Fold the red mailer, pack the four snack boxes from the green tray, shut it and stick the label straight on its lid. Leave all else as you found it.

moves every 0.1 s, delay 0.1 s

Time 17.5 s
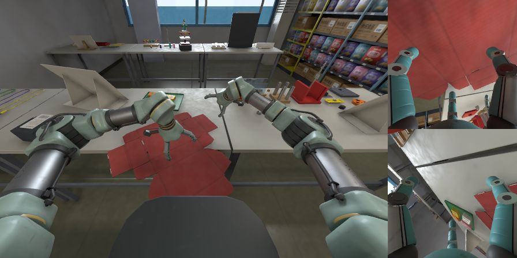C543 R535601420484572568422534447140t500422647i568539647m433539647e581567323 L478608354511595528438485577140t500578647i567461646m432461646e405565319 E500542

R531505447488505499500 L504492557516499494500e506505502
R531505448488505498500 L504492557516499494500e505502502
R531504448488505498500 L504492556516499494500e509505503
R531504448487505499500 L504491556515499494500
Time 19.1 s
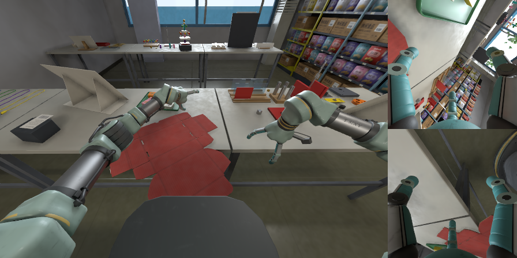C543 R578609348501598521412511455140t500422647i568539647m433539647e627559287 L484597436528549583426456551140t500578647i567461646m432461646e432574326 E500542

hold
hold
hold
hold
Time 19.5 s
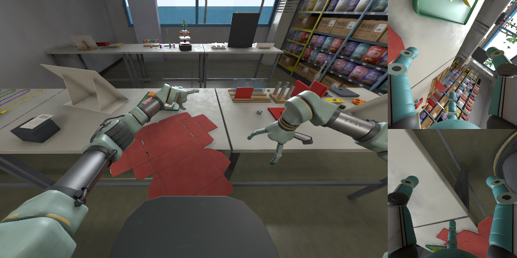C543 R579609348501598520412511454140t500422647i568539647m433539647e628559287 L484597436528548583426456550140t500578647i567461646m432461646e433574326 E500542

R499498500
L499499497
R498498500
hold
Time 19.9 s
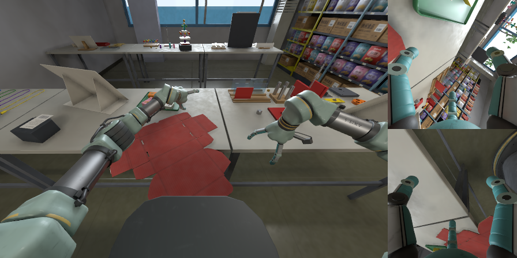C543 R579609348501598520412511454140t500422647i568539647m433539647e628559287 L485597436528548583426456550140t500578647i567461646m432461646e433574326 E500542

L499498498
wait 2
R486498510501498500500 L482500486497498500500
R473498520503496501500 L465502475493496501500
R462497528504494501500 L450503467489494501500
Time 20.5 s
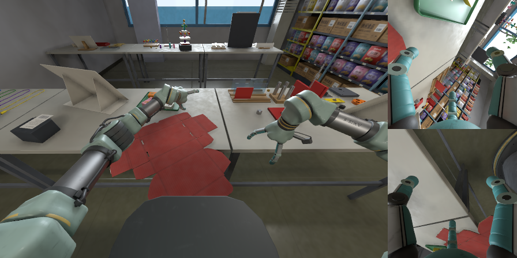C543 R577609349501598521412511454140t500422647i568539647m433539647e627559288 L483597435528549583425456550140t500578647i567461646m432461646e431574325 E500542

R460496529504494500500 L449503467488494501500e452493489
R461496529504494500500 L450503466488494502500e455490488
R462497529504494500500 L452503466488494502500e458489487
R463497529504494501500 L452503466488494502500
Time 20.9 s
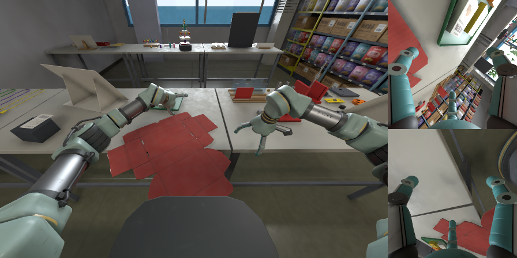C543 R564609360499597525415512448140t500422647i568539647m433539647e618560300 L466599423520560577422462550140t500578647i567461646m432461646e413573321 E500543

R462497529504493501500 L451503466488494502500
R462497528504493501500 L451503467488494502500
R462496528505494500500 L451503467488494501500
R462497528505494500500 L451504467488494501500
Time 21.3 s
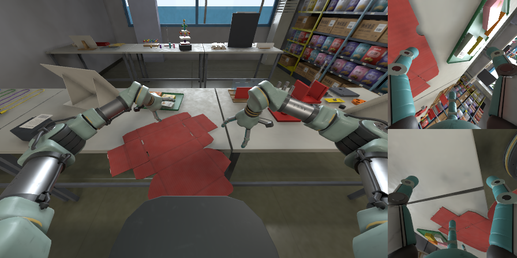C543 R550608371495596529420514442140t500422647i568539647m433539647e607560310 L448601411513571569419467549140t500578647i567461646m432461646e397569315 E500542

R462497529505494501500 L451504467488494502500
R463497529504494501500 L451504467489494502500
R463497529504494501500 L452504467489494502500
R463497528504493501500 L452504467488494502500
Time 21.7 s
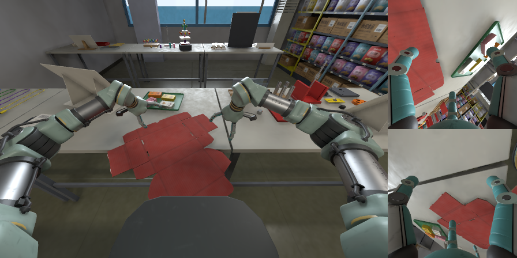C543 R537607382492594533424516437140t500422647i568539647m433539647e595561318 L430603399507581559416473547140t500578647i567461646m432461646e386566307 E500542

R463497528504493501500 L452503467488494502500
R463497528505494501500 L452503467488494502500
R465497527504495500500 L455503469489494501500
R476497518503496500500 L470502479492496501500
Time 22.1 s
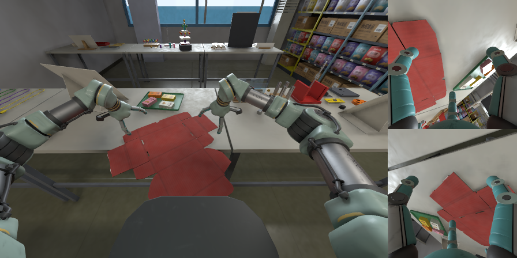C543 R523607393489592536430519431140t500422647i568539647m433539647e581561324 L412605387501588547413477544140t500578647i567461646m432461646e376562299 E500542

L486500490
hold
L502498499
hold
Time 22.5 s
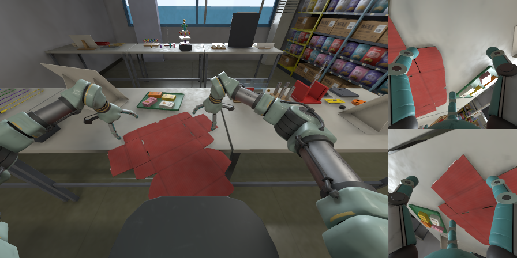C543 R517606398488592538432520429140t500422647i568539647m433539647e574560326 L404606382499591541412480543140t500578647i567461646m432461646e373561295 E500542

hold
hold
hold
L501498500
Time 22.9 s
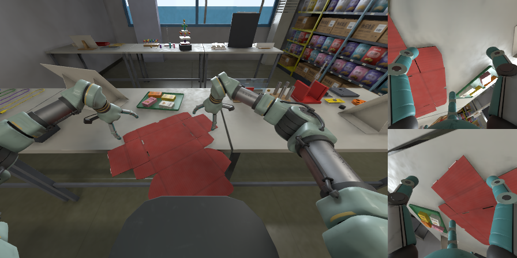C543 R517606398488592538432520429140t500422647i568539647m433539647e574561326 L404606382499591541412480543140t500578647i567461646m432461646e373561295 E500542

hold
hold
hold
R498507498 L500507498
R495515498 L500515498
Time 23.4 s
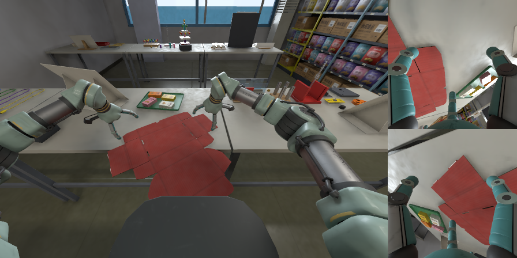C543 R517606398487592538432520429140t500422647i568539647m433539647e574561326 L404606382499591541412480543140t500578647i567461646m432461646e373561295 E500542

R494519497500499500500 L500519497
R495516498 L500515498
R497513499 L501512498
R499511499 L502510498
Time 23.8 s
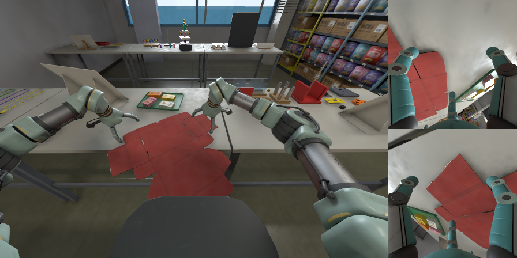C543 R515612398487592538433520429140t500422647i568539647m433539647e573564326 L404612382499591540412480543140t500578647i567461646m432461646e373564295 E500542

R500507498
Ri499500500 L501505499
Li501498500
R501505500
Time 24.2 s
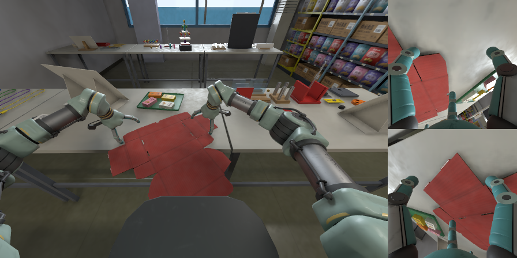C542 R514614398487592538433520428139t500422647i567538647m433539647e571565327 L404614382499592540412480543139t500578647i566463647m432461646e373565296 E500542

Ri501502500 Li502497500
R501504500
R499503500502500501500 L503503499i502497500
R498502500 L505502499
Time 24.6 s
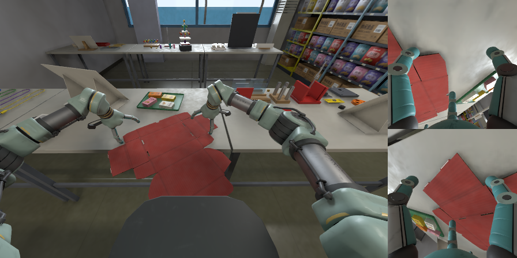C542 R514614398488592537433520428139t500422647i567538647m433539647e571565327 L404614382499592539412481543139t500578647i566462647m432461646e373565296 E500542

R497501500 L506501499i503497500
R496500501i500503500 L507500500i502496499
R499500506 L509501507502501500500i502495499
R502500512i498503500 L510501515502502500500
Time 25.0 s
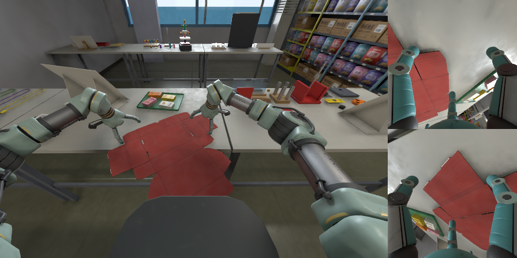C543 R513614398487592537434520428141t500422647i570538646m433539647e570565326 L405614382499592539412480543141t500578647i569462647m432461646e374565296 E500542

R506500516502501501500 L511501522
R507500518i496500501 L512501525502502500500i496498501
R507500518502502501500i496499501 L512501525502502500500i493500502
R506500517i496498501 L513501523502502500500i491501502
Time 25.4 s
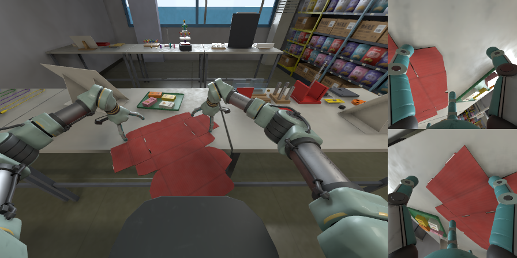C543 R515614404487592538433520429142t500422647i570542646m433539647e567564327 L409614390500592539413480546142t500578647i575458644m432461646e379565301 E500542

R506500517i495498502 L521501510502503500500i490501502
R507500517502501501500i495498502 L530501495502503500500i490501502
R511499516503502501500i494498502 L538500483502504500500i490499502
R516499515504503501500 L540501478501504499500i492497502
